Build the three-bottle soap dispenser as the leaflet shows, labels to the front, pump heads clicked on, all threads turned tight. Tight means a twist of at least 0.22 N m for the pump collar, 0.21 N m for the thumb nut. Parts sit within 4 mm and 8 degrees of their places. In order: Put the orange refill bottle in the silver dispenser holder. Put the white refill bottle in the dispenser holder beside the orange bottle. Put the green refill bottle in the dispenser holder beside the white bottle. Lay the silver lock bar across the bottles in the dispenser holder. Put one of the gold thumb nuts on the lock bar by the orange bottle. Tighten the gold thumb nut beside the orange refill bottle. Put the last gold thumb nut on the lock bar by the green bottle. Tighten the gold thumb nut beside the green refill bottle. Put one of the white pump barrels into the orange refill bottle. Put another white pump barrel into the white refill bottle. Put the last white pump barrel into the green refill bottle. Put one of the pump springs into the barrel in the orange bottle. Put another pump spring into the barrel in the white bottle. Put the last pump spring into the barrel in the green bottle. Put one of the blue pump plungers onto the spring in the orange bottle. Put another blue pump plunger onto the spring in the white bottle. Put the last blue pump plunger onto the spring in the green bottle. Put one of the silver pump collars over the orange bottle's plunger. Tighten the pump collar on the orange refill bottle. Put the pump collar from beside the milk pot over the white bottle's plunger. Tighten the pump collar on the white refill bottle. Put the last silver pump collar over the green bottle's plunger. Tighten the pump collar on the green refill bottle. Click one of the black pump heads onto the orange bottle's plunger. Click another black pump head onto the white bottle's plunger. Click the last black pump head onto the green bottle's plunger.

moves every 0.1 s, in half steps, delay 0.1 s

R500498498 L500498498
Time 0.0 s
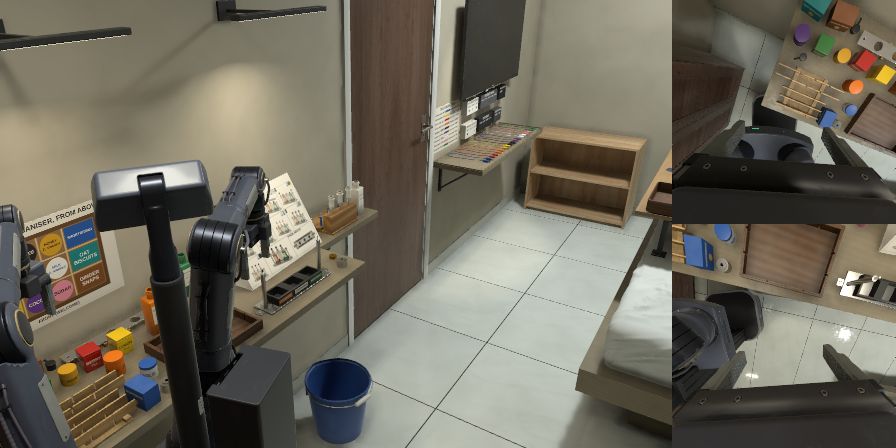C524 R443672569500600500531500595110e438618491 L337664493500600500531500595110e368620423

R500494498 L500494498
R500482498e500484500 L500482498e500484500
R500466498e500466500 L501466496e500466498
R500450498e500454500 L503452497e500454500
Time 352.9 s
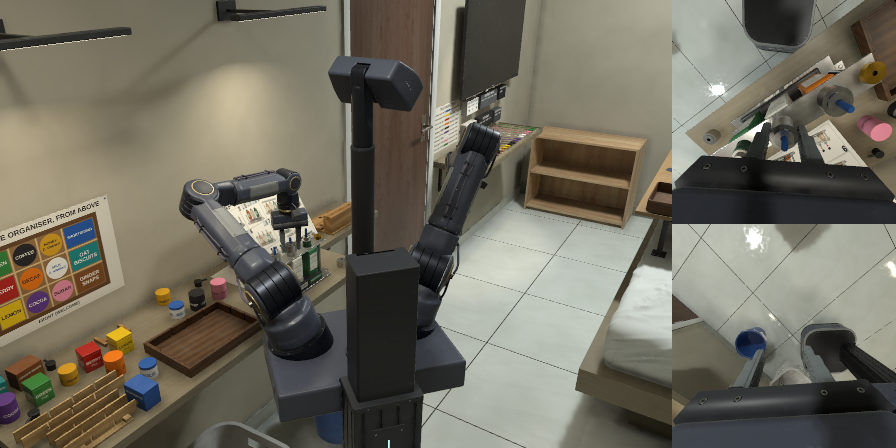C524 R590698671499600500529500404055e587604601 L457706660500600500401500484037e403639604

L498504498500528498500
hold
hold
L498498498500500500500
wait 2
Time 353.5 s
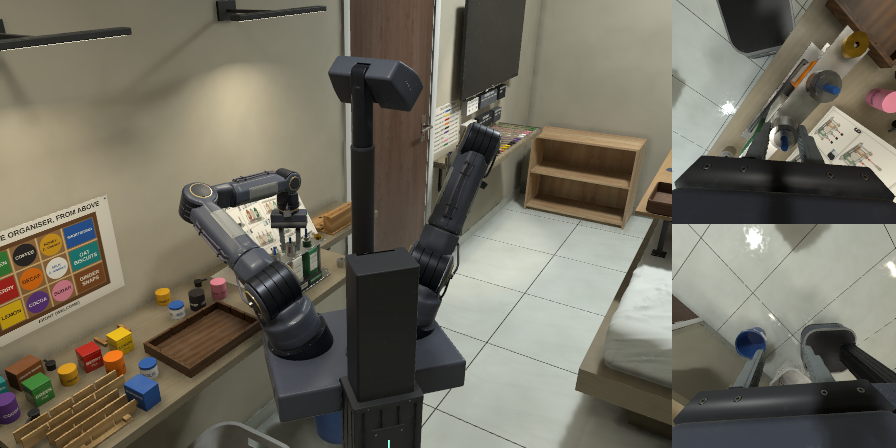C524 R590698671499600500529500404055e587604601 L457706660500600500400500504037e402642605

hold
L500500498500500500510
hold
hold
hold
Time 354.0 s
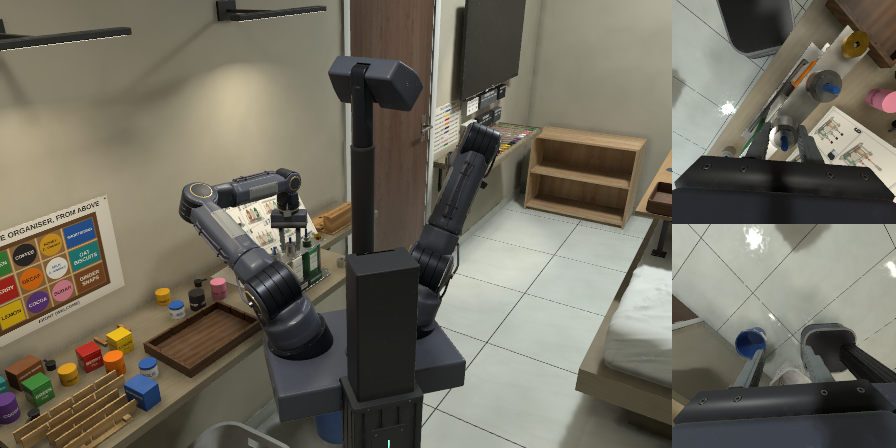C524 R590698671499600500529500404055e587604601 L457706660500600500400500504037e402642605

hold
L498498498
L498498498500498500500
L498500498500464500500
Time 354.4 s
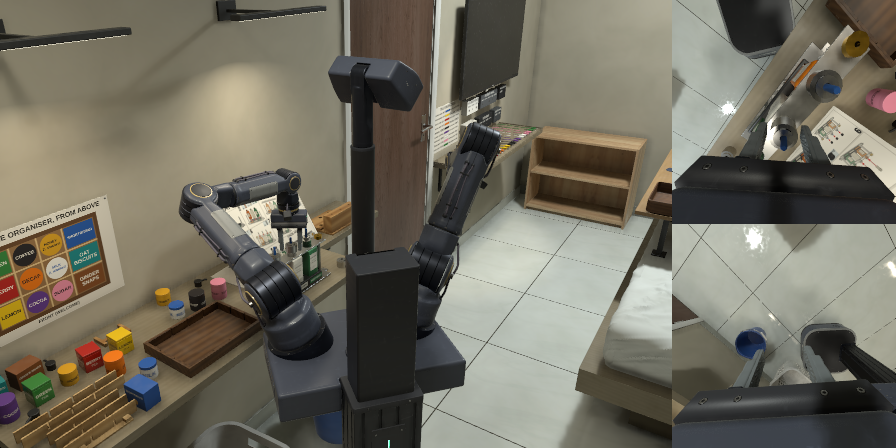C524 R590698671499600500529500404055e587604601 L457706660500600500400500504047e402642605

L501504496500422500500
L501504496500394500500e508478493
L501500496500386500500
L498498498500384500500
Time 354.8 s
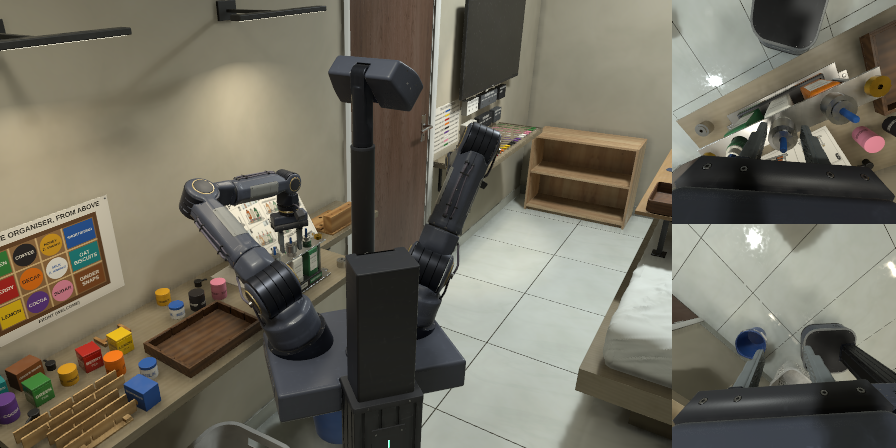C524 R590698671499600500529500404055e587604601 L457707660500600500413500451047e403639604

L498498498500386500500e513476495
L498498498500384500500
L500500498500386500500
L500498498500386500500e517476496
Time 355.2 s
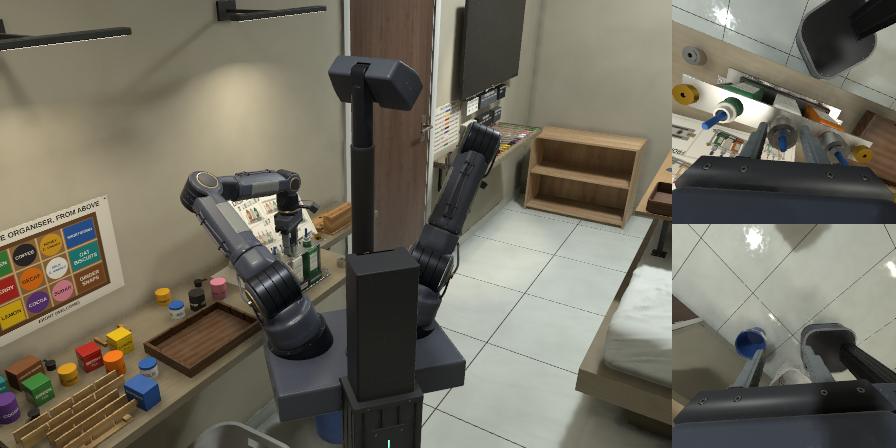C524 R590698671499600500529500404055e587604601 L457706660501600500475500403047e406633602

L500498498500386500500
L498498498498384500500
L498498498498386500500e519478496
L498498498500386500500
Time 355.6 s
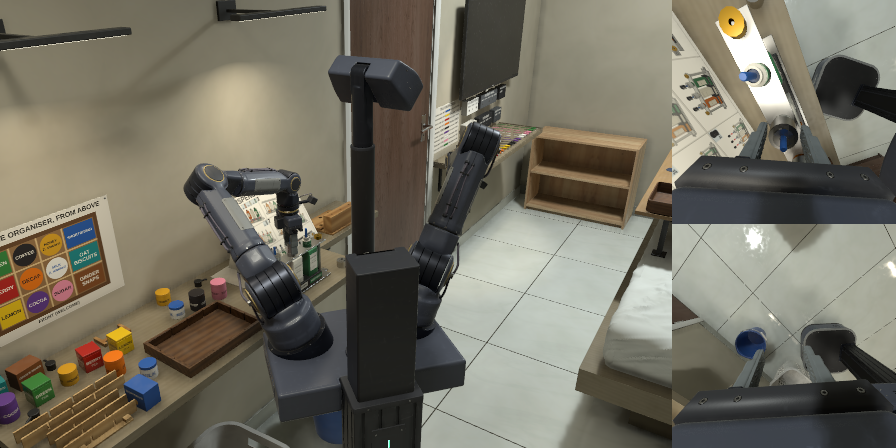C524 R590698671499600500529500404055e587604601 L457706660501600500553499415047e410628601

L498500498500388500500
L498498498500388500500e521480496
L500498498498384500500
L500498498498386500500
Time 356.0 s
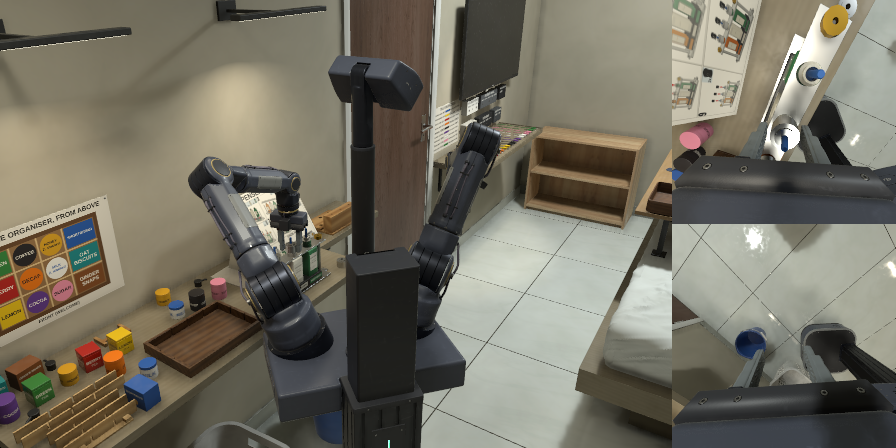C524 R590698671499600500529500404055e587604601 L457706660501600500598499478047e414623599

L498500498500384502500
L498498498500388502500e521482496
L501498496500388500500
L498500498500388500500
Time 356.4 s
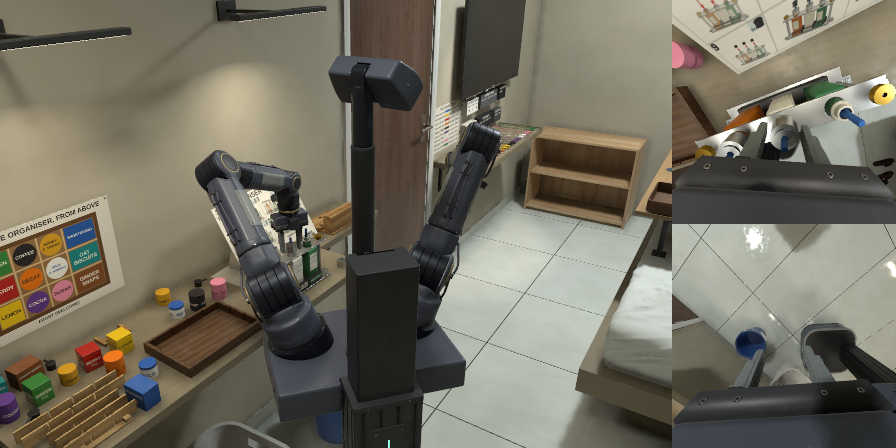C524 R590698671499600500529500404055e587604601 L457706660500600500583500555047e419618598

L498500498500384500500
L498498498500386500500e524486495
L498498498500386500500
L498498498500386500500
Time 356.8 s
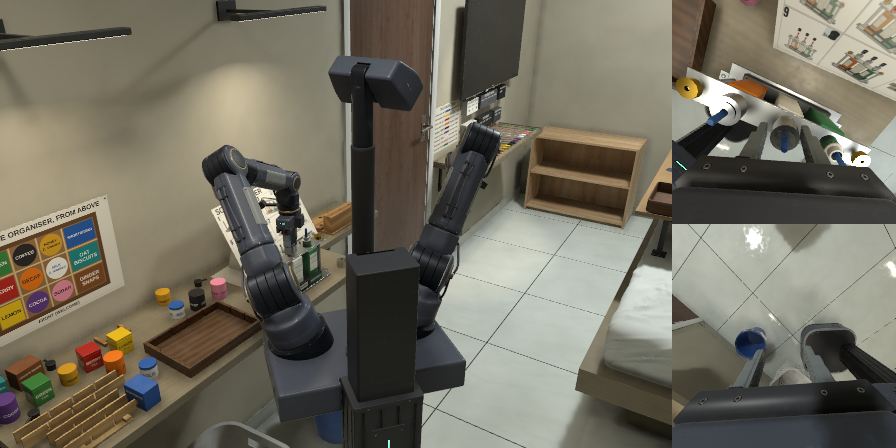C524 R590698671499600500529500404055e587604601 L457707660501600500517500599047e424614597

L500498498500390500500
L500498498500422500500
hold
L498500498500494500500
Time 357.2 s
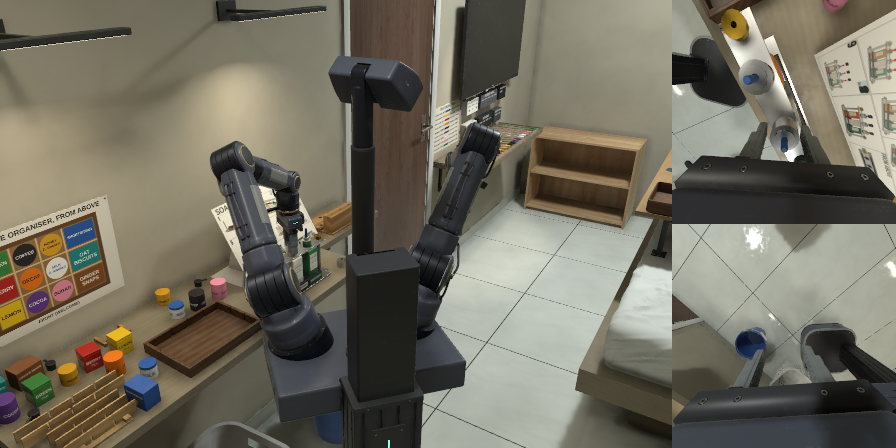C524 R590698671499600500529500404055e587604601 L457706660501600500454501589047e429611596

L498500498500500500460
L499500496500500500460
L498498498500500500460
L498498498500500500460
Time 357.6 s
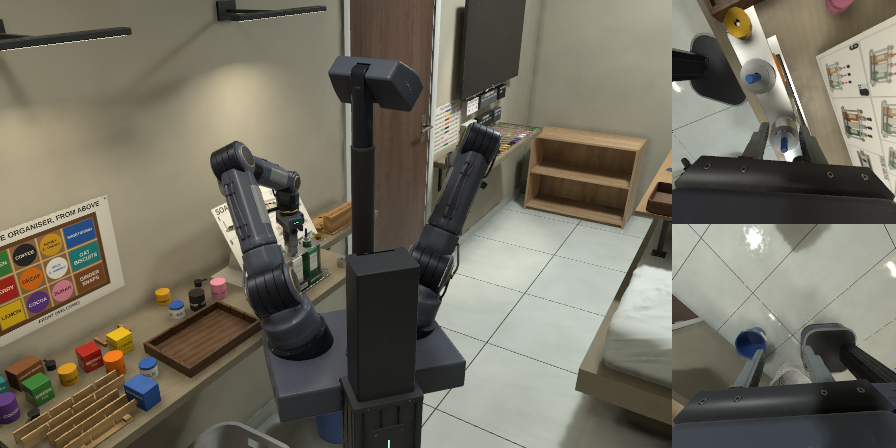C524 R590698671499600500529500404055e587604601 L457706660501600500454501589037e430611596

L498498498500504500490e493504503
L498500498500538500490e485508505
L498500498502580500490
L498500498502604500500
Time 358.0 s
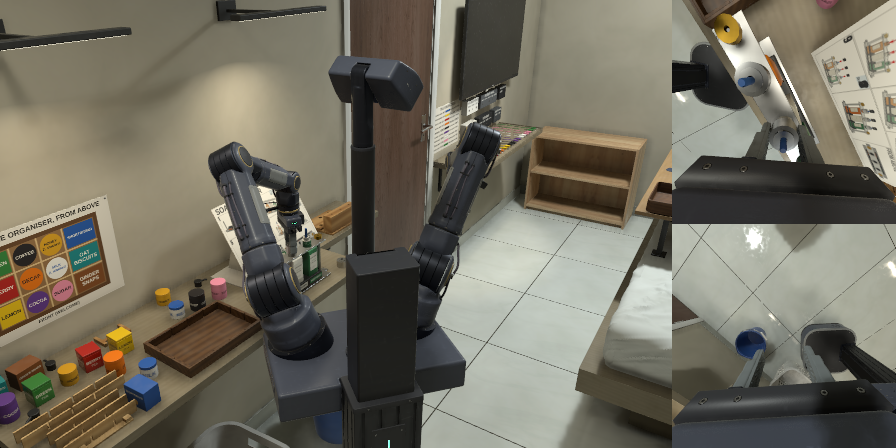C524 R590698671499600500529500404055e587604601 L457707660501600499469501595036e428612597

L498498498500612500500
L498500498500614498500e470522508
L498500498500616498500
L501500496500616498500
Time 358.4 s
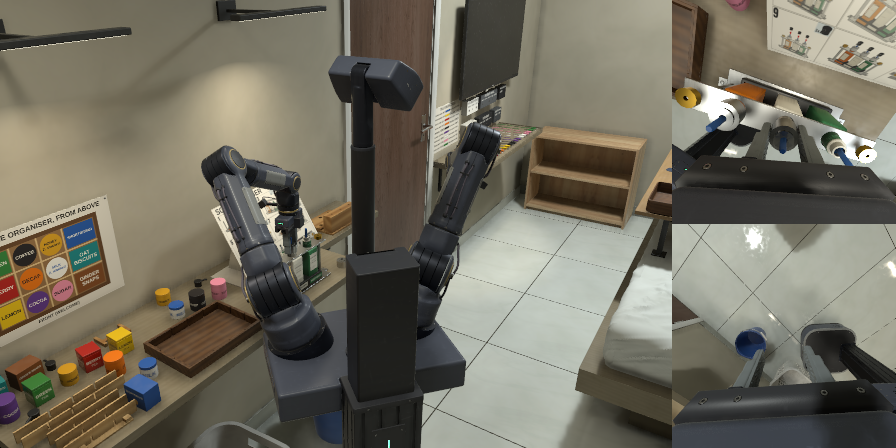C524 R590698671499600500529500404055e587604601 L457707660500600500546500589036e424615597

L501500496500614500500e474522509
L501500496500616498500
L499500496500614498500
L499500496500612498500
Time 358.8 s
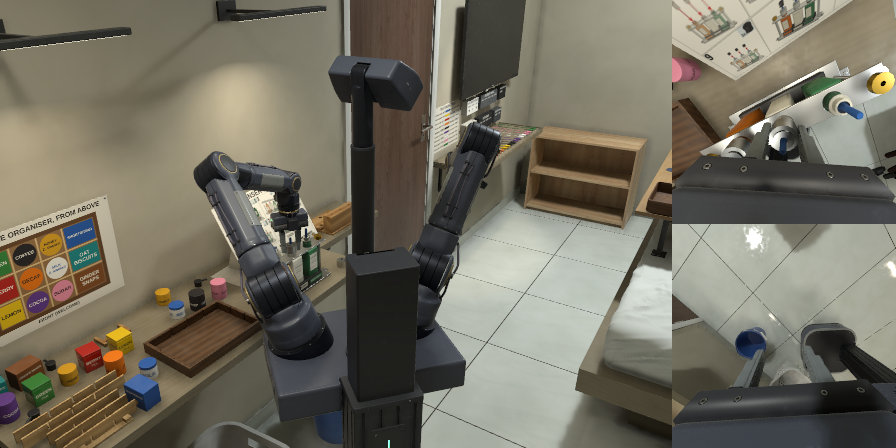C524 R590698671499600500529500404055e587604601 L457707660500600500596500528036e418619599

L499500496500614498500e474528509
L499500496498612498500
L499500496498614498500
L499500496498612498500e477528509
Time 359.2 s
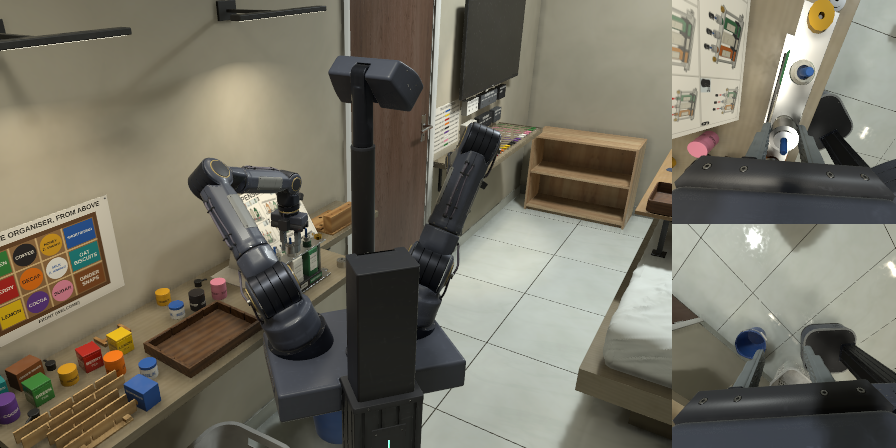C524 R590698671499600500529500404055e587604601 L457707660500600500587500450036e413624600

L499500496500614498500
L499500496498612498500
L499500496498612500500e479532510
L499500496498612500500
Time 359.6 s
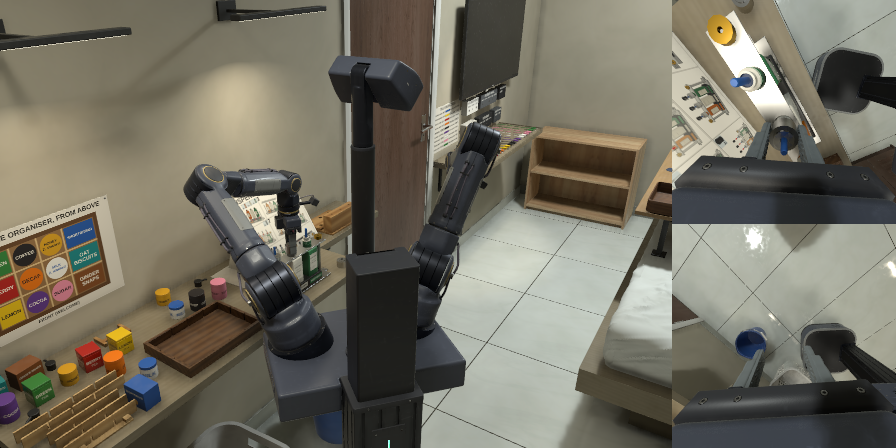C524 R590698671499600500529500404055e587604601 L457707660500600501524501403036e409628601

L499500496498614498500
L499500496498614500500e481532510
L499500496498616500500
L499500496498612500500
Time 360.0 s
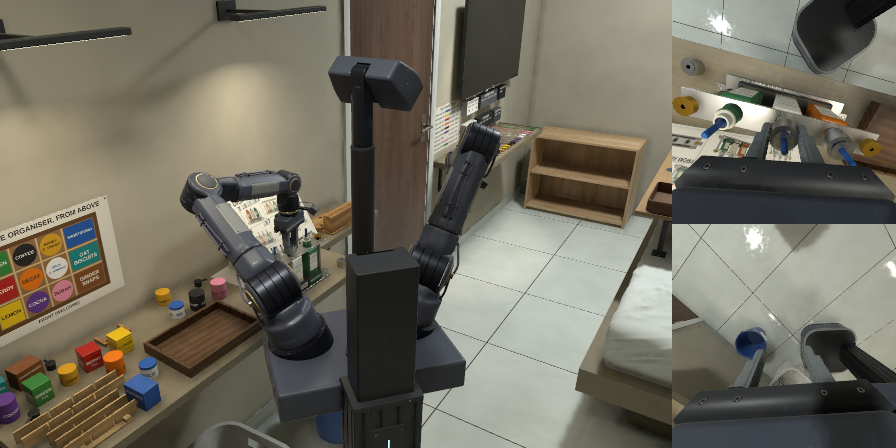C524 R590698671499600500529500404055e587604601 L457707660500600501447501415036e405634602

L498498498498614500500e488532510
L499498496500614500500
L498500498500616500500
L498500498500612500500e492530510
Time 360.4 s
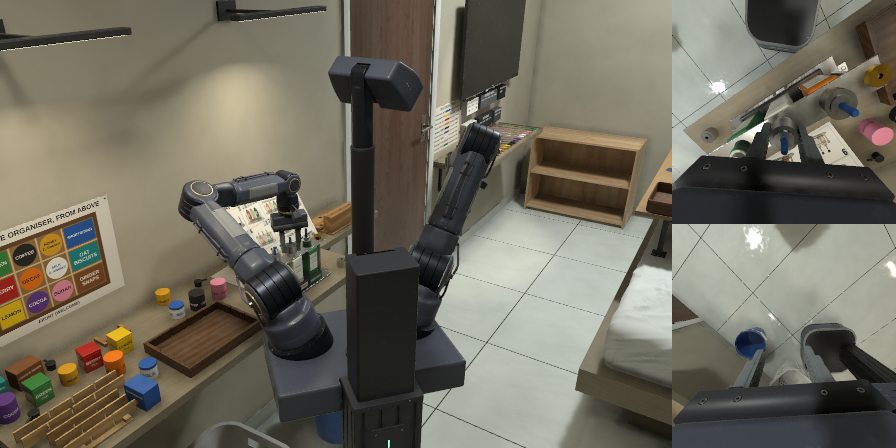C524 R590698671499600500529500404055e587604601 L457707660501600501402501479036e403640604

L498500498500612502500
L499498496500578502500
L499498496500536502500
hold
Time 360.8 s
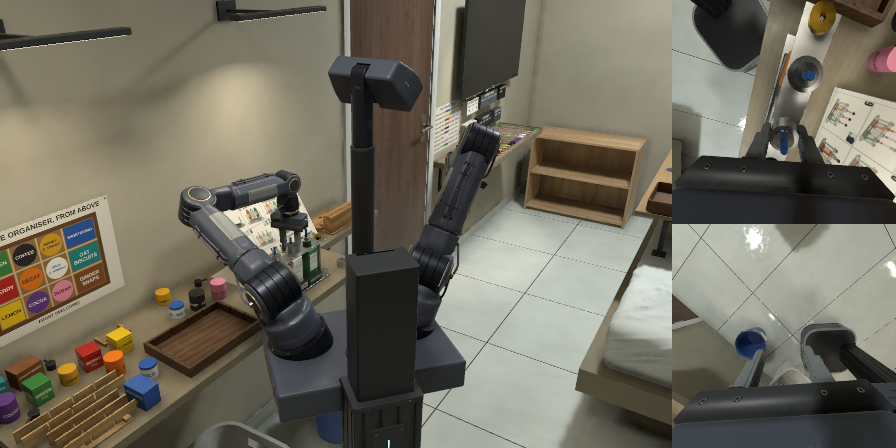C524 R590698671499600500529500404055e587604601 L457707660501600500409500542036e401645605

hold
L498498498498500500511
hold
hold
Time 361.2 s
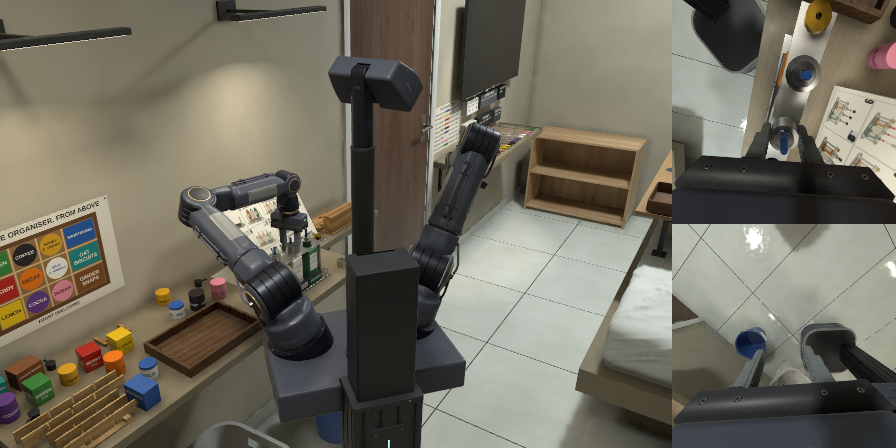C524 R590698671499600500529500404055e587604601 L457707660501600500410501543038e401645605

hold
L500500498500498500500
L500500498500464500500e502496500
L500498498500422500500
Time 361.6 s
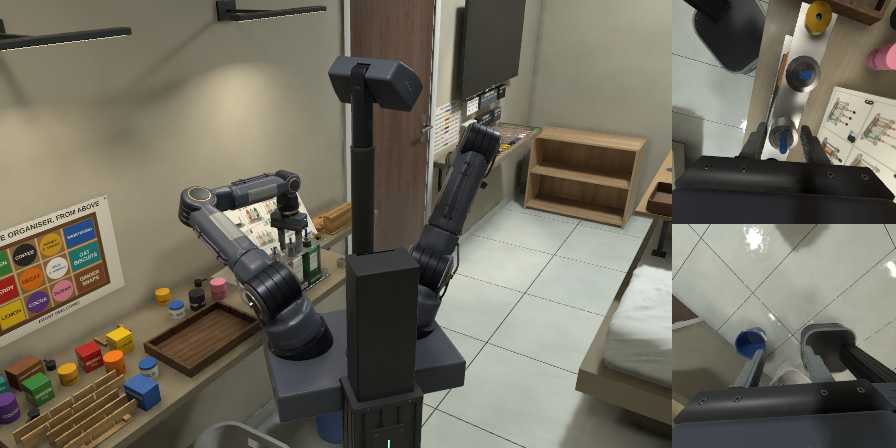C524 R590698671499600500529500404055e587604601 L457707660501600499409501541047e401645605

L498498498500394502500e509478496
L499498496500386502500
L498498498500386500500
L500498498500386500500e511476494
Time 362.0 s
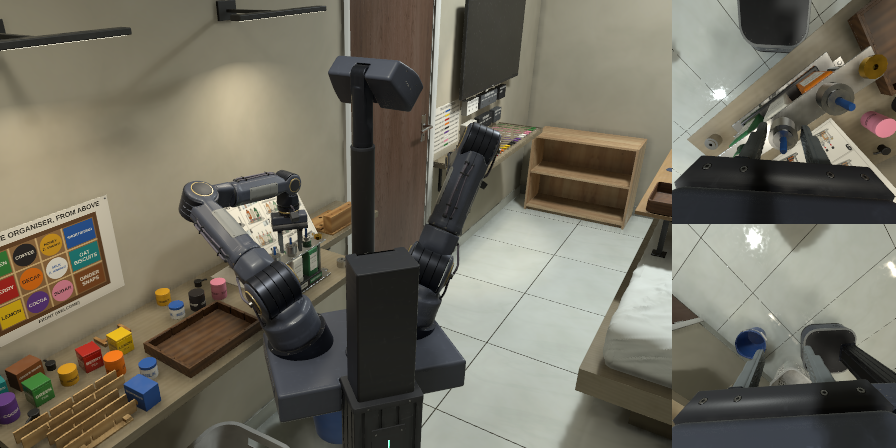C524 R590698671499600500529500404055e587604601 L457707660500600500405500470047e403641604

L500498498500384500500
L500500498500384500500
L498498498500386500500e513476495
L498498498500388500500
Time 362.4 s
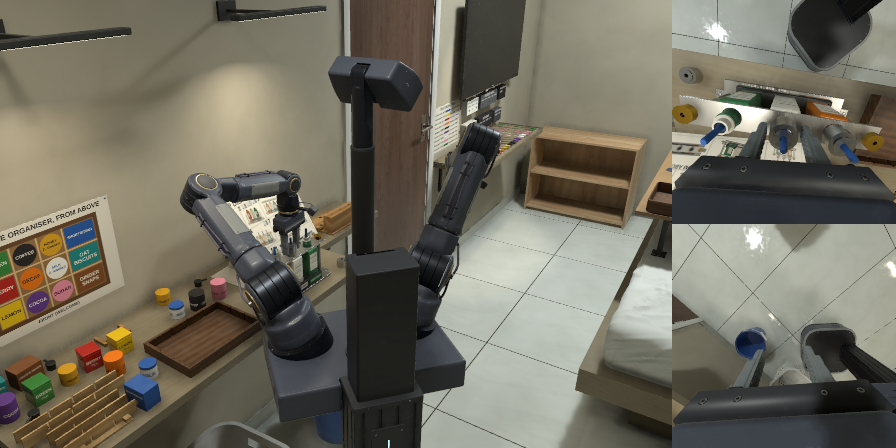C524 R590698671499600500529500404055e587604601 L457707660501600500456500410047e405635603

L498498498498386500500
L498500498498388500500e517476496
L498498498500386500500
L498498498500384502500e517478496
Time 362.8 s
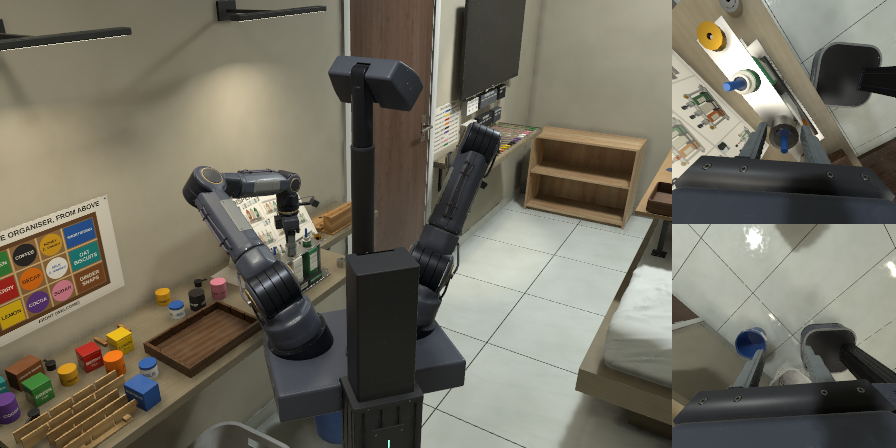C524 R590698671499600500529500404055e587604601 L457707660501600499534499406047e409630601

L500498498500386500500
L500500498500388500500
L498498498500384500500
L501498496498384500500e521480496
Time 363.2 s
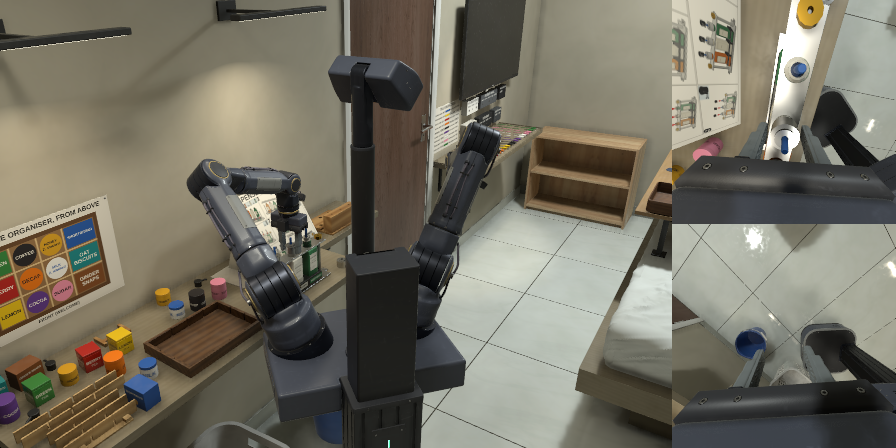C524 R590698671499600500529500404055e587604601 L457707660500600500592500460047e413624600

L500498498498388500500
L498500498500386500500
L498498498500388500500
L499498496500386500500e522484494
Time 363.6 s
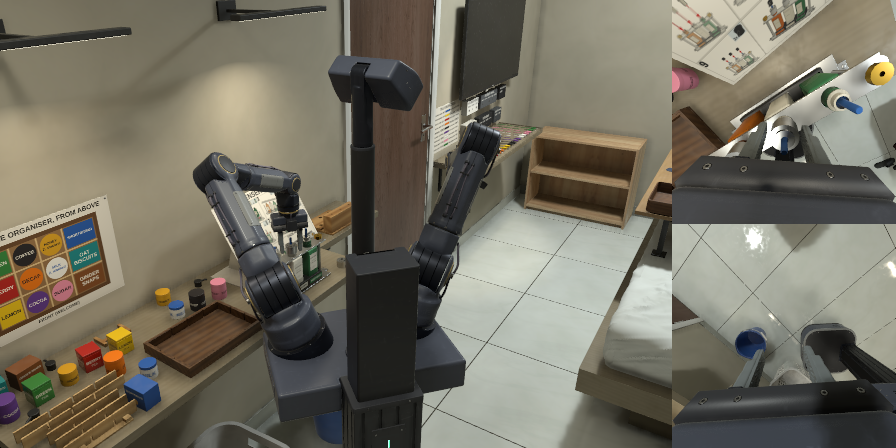C524 R590698671499600500529500404055e587604601 L457707660501600500593500538047e417620599

L500498498500386500500
L498500498500384502500
L498498498500386500500
L498498498500390500500e521486498
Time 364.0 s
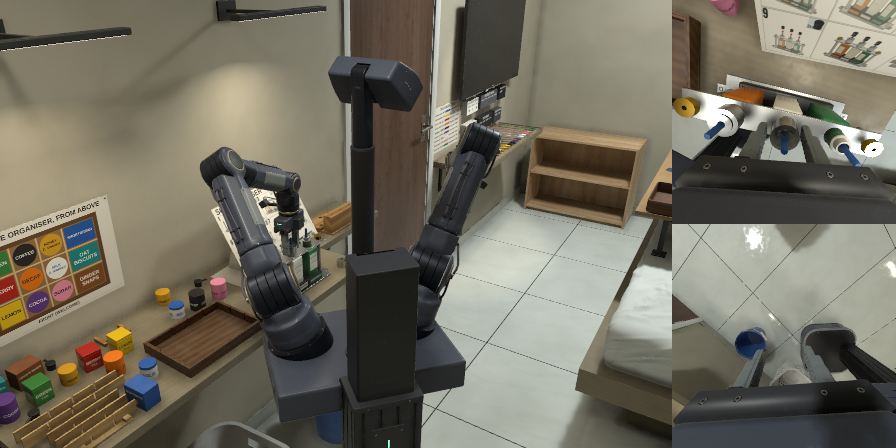C524 R590698671499600500529500404055e587604601 L457707660500600500536500593047e423616598

L498498498500424500500
L500498498500464500500
hold
L498498498500500500460
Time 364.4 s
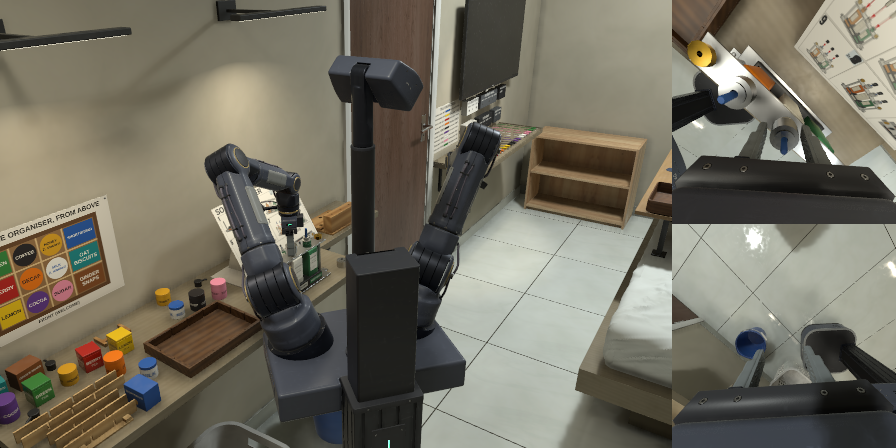C524 R590698671499600500529500404055e587604601 L457707660501600500492500600047e426613597

L498498498500502500460
L498500498500502500460
hold
L498500498500500500460
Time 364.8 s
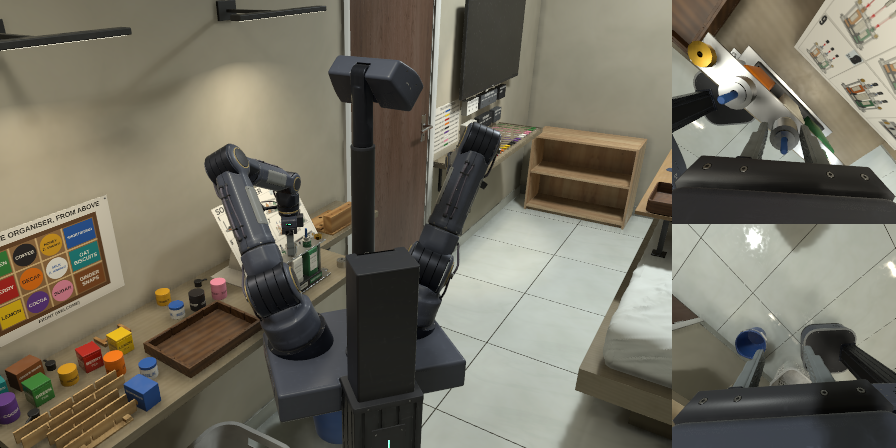C524 R590698671499600500529500404055e587604601 L457707660500600500493501600038e426614597

L498498498500500500490
L500498498500502500490
L500498498500536500490
L498498498500580498500
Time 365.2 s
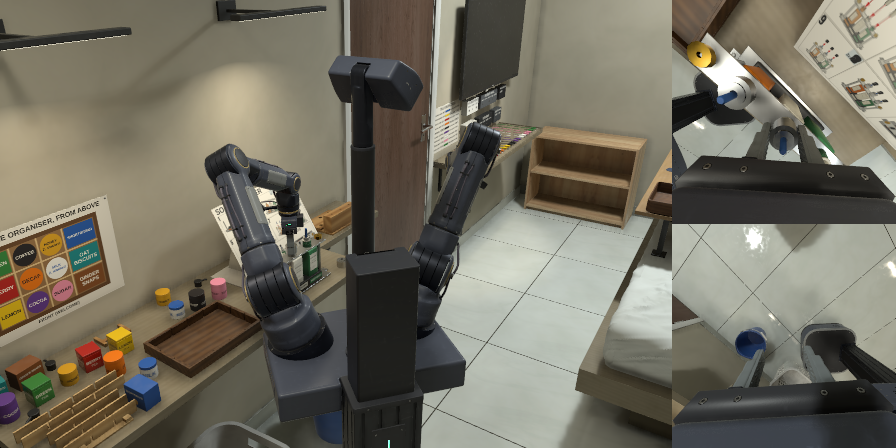C524 R590698671499600500529500404055e587604601 L457707660500600499495501600036e426614597

L499500496500608498500
L499500496500612498500e472522506
L501500496500614500500
L500500498500614500500
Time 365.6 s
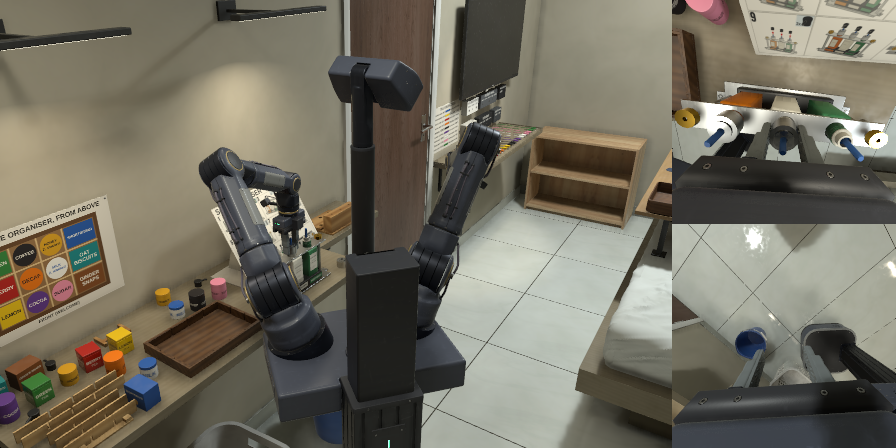C524 R590698671499600500529500404055e587604601 L457707660500600500563500577036e422616598

L499500496500614498500e472524508
L499500496498614498500
L499500496498616498500
L499500496500614500500e476526509
